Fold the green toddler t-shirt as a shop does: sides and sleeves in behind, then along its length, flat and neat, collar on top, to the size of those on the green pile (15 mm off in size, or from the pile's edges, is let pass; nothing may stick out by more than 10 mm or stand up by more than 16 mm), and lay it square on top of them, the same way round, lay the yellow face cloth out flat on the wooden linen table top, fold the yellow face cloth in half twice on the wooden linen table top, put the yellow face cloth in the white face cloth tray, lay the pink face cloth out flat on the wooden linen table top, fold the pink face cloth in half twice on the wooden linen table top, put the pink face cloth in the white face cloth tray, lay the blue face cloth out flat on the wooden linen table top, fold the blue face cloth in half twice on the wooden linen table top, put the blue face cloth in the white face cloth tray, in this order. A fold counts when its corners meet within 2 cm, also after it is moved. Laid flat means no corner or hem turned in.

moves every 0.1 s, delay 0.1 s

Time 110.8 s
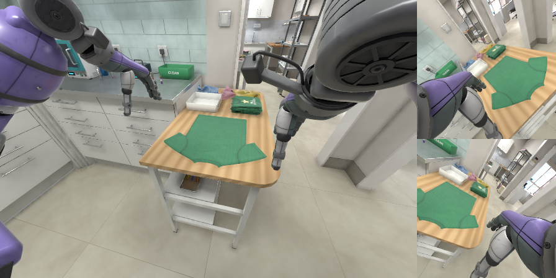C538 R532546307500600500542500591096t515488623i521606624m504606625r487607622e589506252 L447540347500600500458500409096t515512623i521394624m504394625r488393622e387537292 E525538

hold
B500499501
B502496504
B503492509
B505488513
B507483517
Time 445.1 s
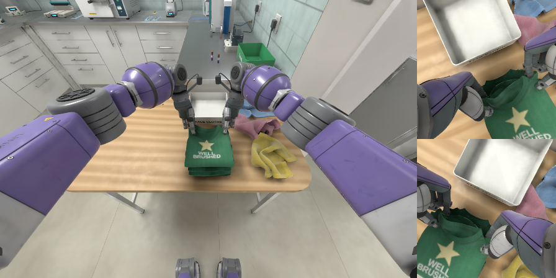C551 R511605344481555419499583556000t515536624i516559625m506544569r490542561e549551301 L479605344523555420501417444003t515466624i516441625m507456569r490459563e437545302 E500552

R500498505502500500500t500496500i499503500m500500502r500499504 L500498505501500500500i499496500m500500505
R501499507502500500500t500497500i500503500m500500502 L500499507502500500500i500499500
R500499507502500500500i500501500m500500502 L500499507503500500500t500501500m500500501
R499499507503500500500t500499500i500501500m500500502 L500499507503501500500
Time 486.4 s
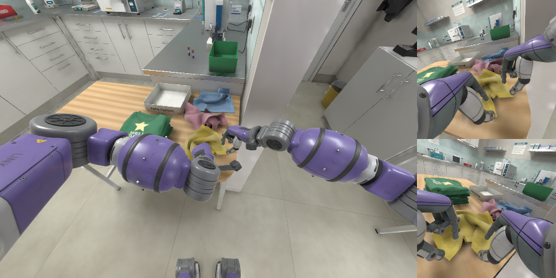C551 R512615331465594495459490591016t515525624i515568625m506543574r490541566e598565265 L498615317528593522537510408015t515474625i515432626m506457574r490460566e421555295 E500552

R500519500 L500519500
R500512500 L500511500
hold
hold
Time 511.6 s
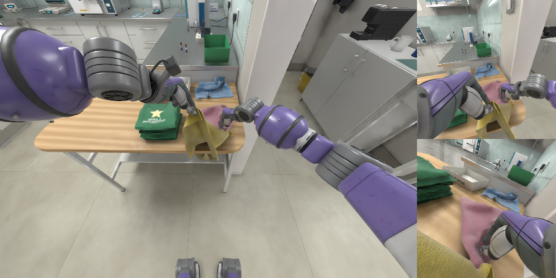C551 R512622368479598498483498599000t516536624i516558625m506544574r490540565e572569285 L483565331547588504508500400000t516461623i516444625m507455563r489457555e390523281 E500552

R500505499m500500497r500500497 L499494500
R500505499t499501500i499499500m500500497r500500497 L499494500
Rt499498501i500502501m500500497 L498494500
R500505500t499497501i500503501m500500497r500501498 L499494500
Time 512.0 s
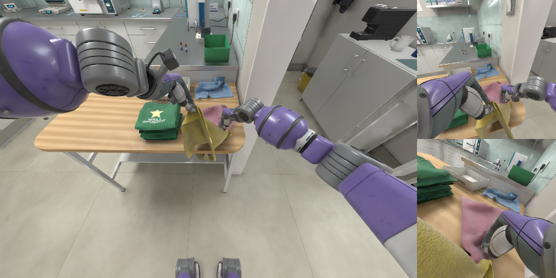C551 R512623368478598499483498599000t516541622i517553624m506544570r490540561e572569285 L482562331547588504508500400000t516461623i516444625m507455563r489457555e389522280 E500552

Rm500500499 L499495500
R500506499t499497501m500500501r500500501 L499495500
Rt499496501i499503501m500500502r500500502 L499494500
Rm500500503r500500503 L499494500
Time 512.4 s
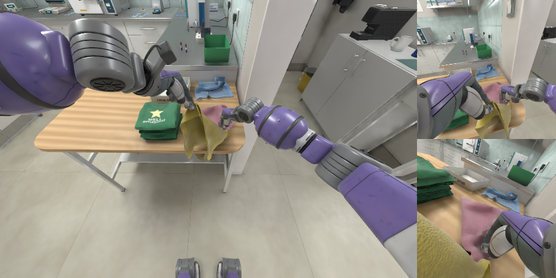C551 R512623368478598499483497599000t516540623i517554624m506544569r490541561e572569285 L482560330547588504508500400000t516461623i516444625m507455563r489457555e389521280 E500552

L499494500
Rm500500502r500499502 L499494500
R500506499 L499494500
Rm500500501
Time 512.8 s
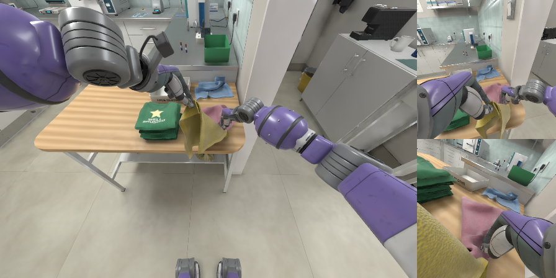C551 R512623368478598499483497599000t516540623i517554624m506544571r490540564e572570285 L481558330547588504508500400000t516461623i516444625m507455563r489457555e389519280 E500552

Rm500500501r500500501
Rt499496502
hold
hold
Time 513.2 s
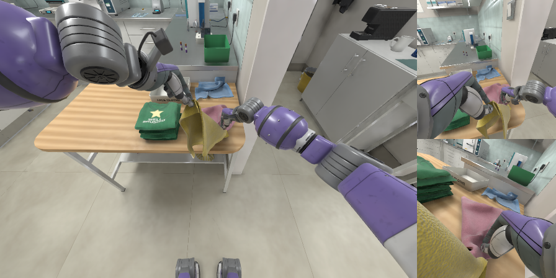C551 R512623368478598499483497599000t516540623i516554624m506544572r490540565e572570285 L481557330547588504508500400000t516461623i516444625m507455563r489457555e389519279 E500552

hold
hold
L500500501
hold
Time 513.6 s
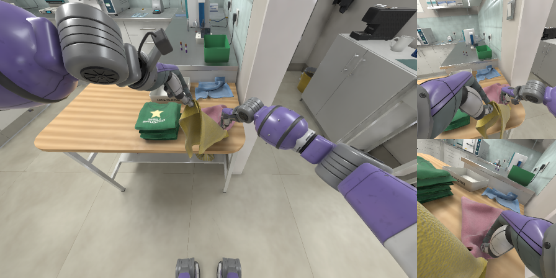C551 R512623368478598499483497599000t516540623i516555624m506544572r490540565e572569285 L481557330547588504508500400000t516461623i516444625m507455563r489457555e389519279 E500552

hold
hold
L500500501
hold
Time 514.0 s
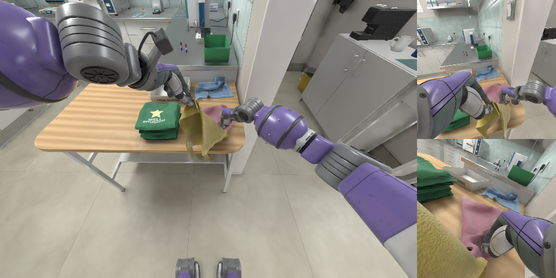C551 R512623368478598499483497599000t516540623i516555624m506544573r490540565e572569285 L481557330547588504508500400000t516461623i516444625m507455563r489457555e389519279 E500552

hold
hold
hold
hold
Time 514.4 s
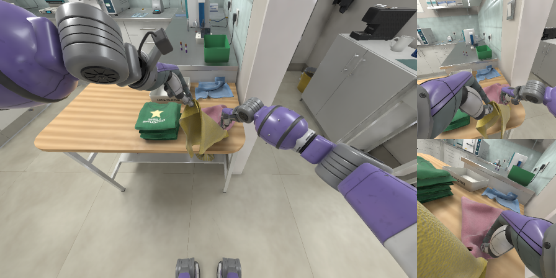C551 R512623368478598499483497599000t516540623i516555624m506544573r490540565e572569285 L481557330547588504508500400000t516461623i516444625m507455563r489457555e389519279 E500552

hold
hold
hold
hold
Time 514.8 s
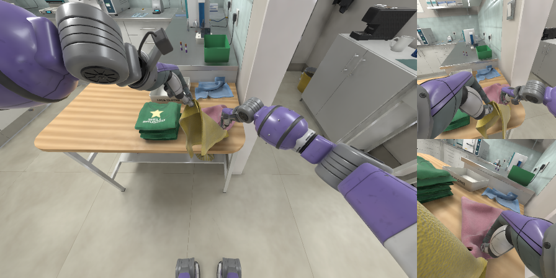C551 R512623368478598499483497599000t516540623i516555624m506544573r490540565e572569285 L481557330547588504508500400000t516461623i516444625m507455563r489457555e389519279 E500552

hold
L499499501
L499497500
L498495499
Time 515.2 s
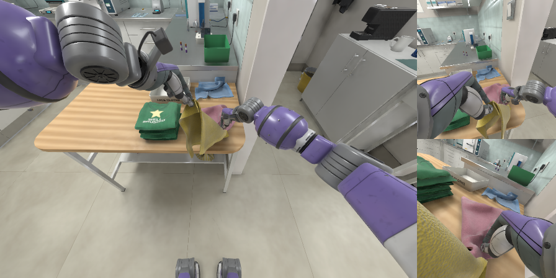C551 R512623368478598499483497599000t516540623i516555624m506544573r490540565e572569285 L481557330547588504508500400000t516461623i516444625m507455563r489457555e388519279 E500552

L498495499
L498495499
L498495499
L498495499i503514494
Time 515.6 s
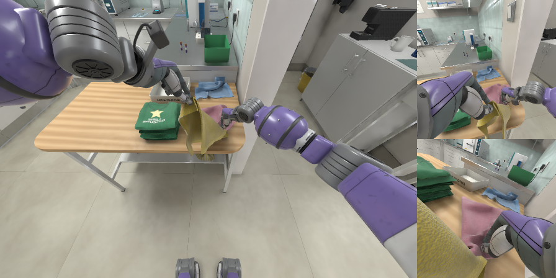C551 R512623368478598499483497599000t516540623i516555624m506544573r490540565e572569285 L480554330547588504508500400000t516461623i516444625m507455563r489457555e388518278 E500552

L498495499
L498495499
L498495499
L498495500
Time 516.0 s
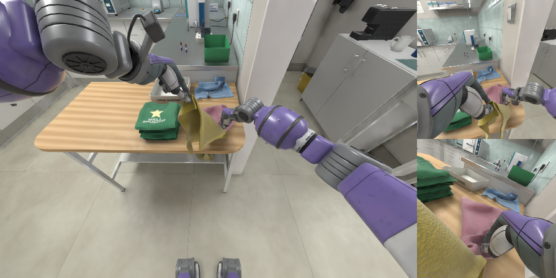C551 R512623368478598499483497599000t516540623i516555624m506544573r490540565e572569285 L480553329547588504508500400000t517461623i517444625m507455563r489457555e387517278 E500552

L499495499
L499495499
L498495499
L498495500
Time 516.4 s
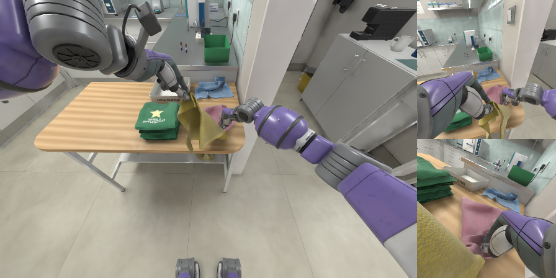C551 R512623368478598499483497599000t517540623i516555624m506544573r490540565e572569285 L479550328547588504508500400000t517461623i518444625m507455563r489457555e387517277 E500552

L498495499e498494497
L498496499
L499498500
hold
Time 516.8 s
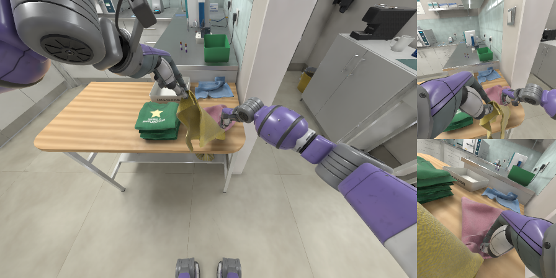C551 R512622368478598499483497599000t517540623i516555624m506544573r490540565e572569285 L478549328547588504508500400000t517461623i518444625m507455563r489457555e386515276 E500552

hold
hold
hold
hold
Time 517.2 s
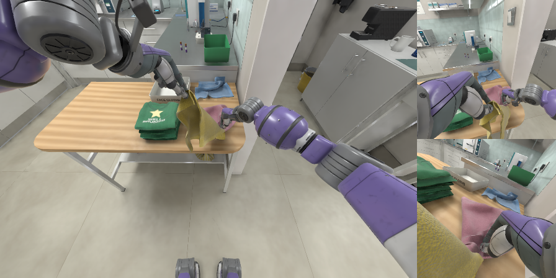C551 R512622368478598499483497599000t517540623i516555624m506544573r490540565e572569285 L479549328547588504508500400000t517461623i518444625m507455563r489457555e386515276 E500552

hold
hold
hold
hold
L499498500
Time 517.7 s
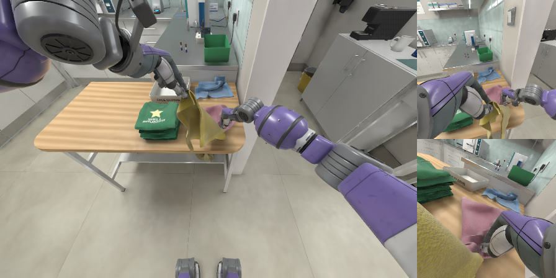C551 R512622368478598499483497599000t517540623i516555624m506544573r490540565e572569285 L479549328547588504508500400000t517461623i518444625m507455563r489457555e386515276 E500552

L498496499
L497495498
L497495498
L498495499
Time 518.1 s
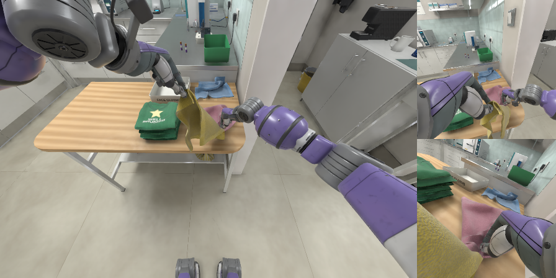C551 R512622368478598499483497599000t518540623i516555624m506544573r490540565e572569285 L478548327547588504508500400000t517460623i518444625m507455563r489457555e386514275 E500552

L498495499
L498495499
L497495498
L498495498
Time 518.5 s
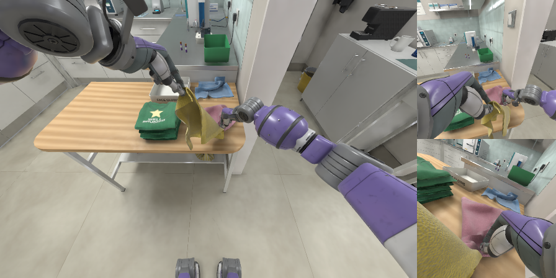C551 R511622368478598499483497599000t518540623i516555625m506544573r490540565e572569285 L477546326547588504508500400000t517460623i518444625m507455563r489457555e385514274 E500552

L498495499
L498495499
L497494499
R501506499 L497494498
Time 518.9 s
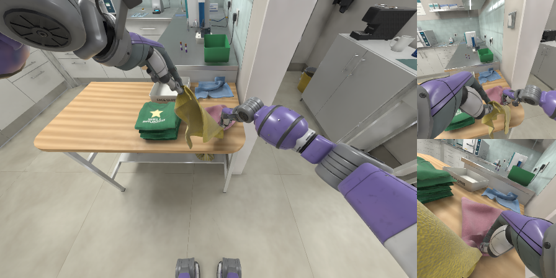C551 R511622368478598499483497599000t518540623i516555625m506544573r490540565e572569285 L476544326547588504508500400000t517460623i518444625m507455563r489457555e385513274 E500552

L497495498
L498496499
hold
hold
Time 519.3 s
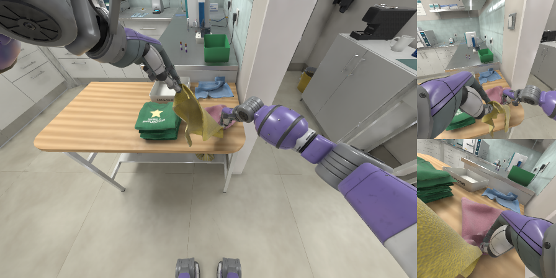C551 R511622368478598499483497599000t518540623i516556625m506544573r490540565e572569285 L476543325547588504508500400000t516460623i518443625m507455563r489457555e384513273 E500552

R502507499
hold
hold
hold
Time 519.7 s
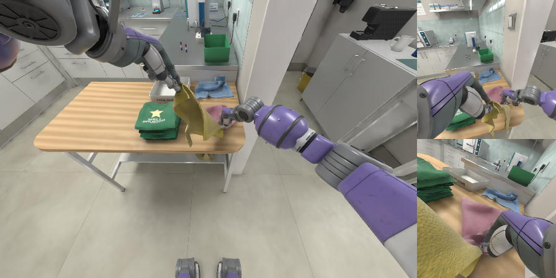C551 R511622368478598499483497599000t519540623i516556625m506544573r490540565e572569285 L476543325547588504508500400000t516460623i518443625m507455563r489457555e384513273 E500552

hold
hold
hold
hold
hold
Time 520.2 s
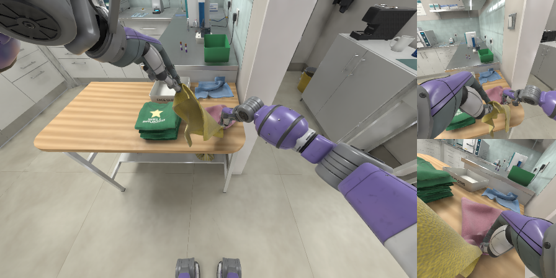C551 R511622368478598499483497599000t519540623i516556625m506544573r490540565e572569285 L476543325547588504508500400000t516460623i518443625m507455563r489457555e384513273 E500552

R501509498
R501510498
R501510499
R501511499
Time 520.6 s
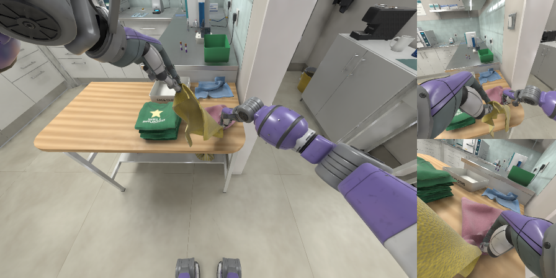C551 R511622368478598499483497599000t519541623i516556625m506544573r490540565e572569285 L476543325547588504508500400000t516460623i518443625m507455563r489457555e384513273 E500552

hold
R501512498
hold
hold
hold
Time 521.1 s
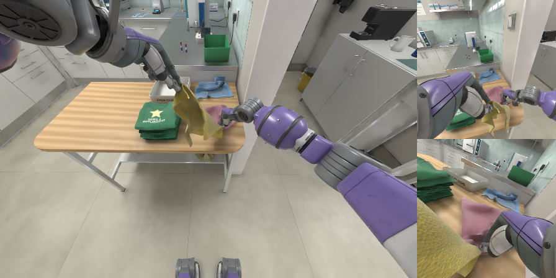C551 R511622368478598499483497599000t519540623i516556625m506544573r490540565e572570285 L476543325547588504508500400000t516460623i518443625m507455563r489457555e384513273 E500552

R501512498
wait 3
Lt501483493i502519492r500500501
L499497500t503473486i505529484
L498496499t503471485i505530483
L497495499i506531483
L497495499
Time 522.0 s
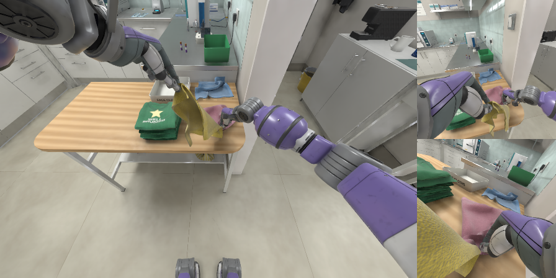C551 R511622368478597499483497599000t519541623i516556625m506544573r490540565e572570285 L475542325547588504508500400000t515459623i516444625m507455563r489457556e384513272 E500552

L497495499t504471485r500500499
L498495499
L498495499
L497494499i506532482
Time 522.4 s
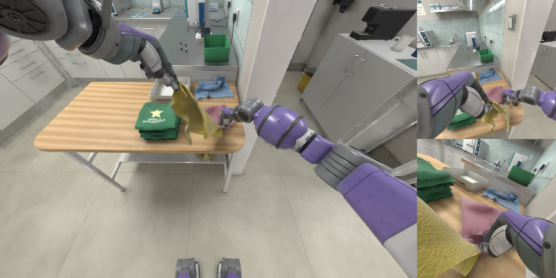C551 R511622368478597499483497599000t519541623i516556625m506544573r490540565e572570285 L475541324547588504508500400000t515458623i516443625m507455563r489457555e384512272 E500552

L497494499
L497494499
L497494499
L497493499
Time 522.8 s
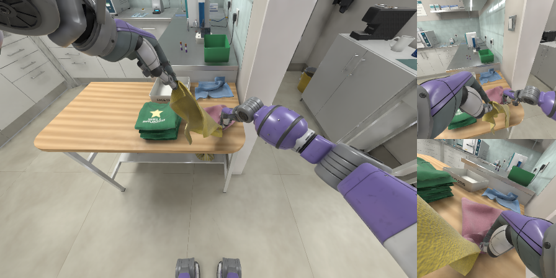C551 R511622368478597499483497599000t520540623i516556625m506544573r490540565e572569285 L474540324547588504508500400000t516458623i517443625m507455563r489457555e383512271 E500552

L497494499
R501512498 L498495499
L498495499
L497495499
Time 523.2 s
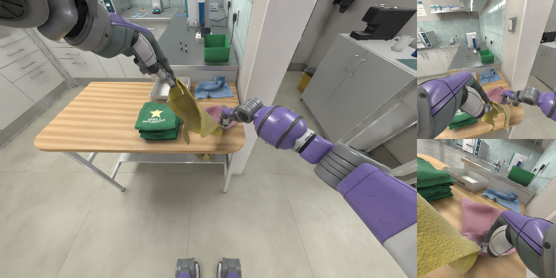C551 R511622368478597499483497599000t520539624i516555624m506544573r490540565e571570285 L473538323547588504508500400000t516458623i517443625m507455563r489457555e383512270 E500552

hold
hold
hold
hold
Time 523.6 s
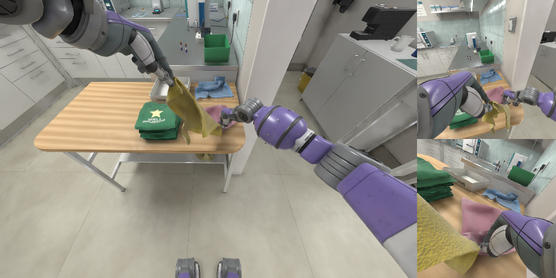C551 R511622368478597499483497599000t521539624i516555624m506544573r490540565e571570285 L473538323547588504508500400000t516458623i517443625m507455563r489457555e382511270 E500552

hold
hold
hold
hold
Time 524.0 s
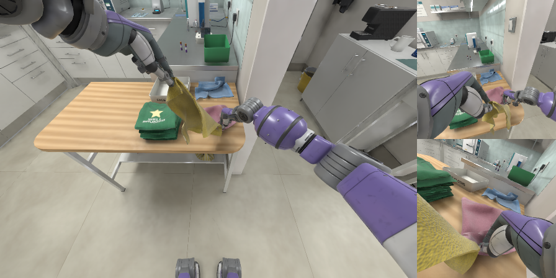C551 R511622368478597499483497599000t521539624i516555624m506544573r490540565e571570285 L473538323547588504508500400000t516458623i517443625m507455563r489457555e382511270 E500552

hold
hold
hold
hold
